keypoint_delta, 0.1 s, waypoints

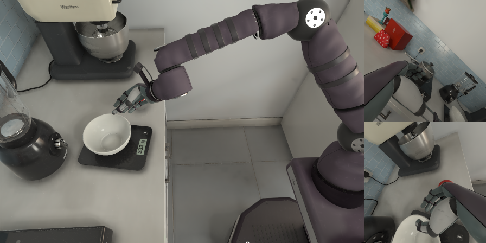R -208 604 495, -80 51 -30, -6 43 90, 30, tips 15 20 139, 21 65 140, 4 65 140, -12 65 136, -27 68 121. L 38 472 -9, -59 20 79, 80 -3 60, 114, tips 15 24 137, 21 -109 141, 4 -109 141, -13 -110 136, -28 -111 118. Camera 712, 1 81 59, 100 -1 0

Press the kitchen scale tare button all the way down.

R528474477506537527502507545t500500500i500499500m500500500r500500500l500500500 L500500500
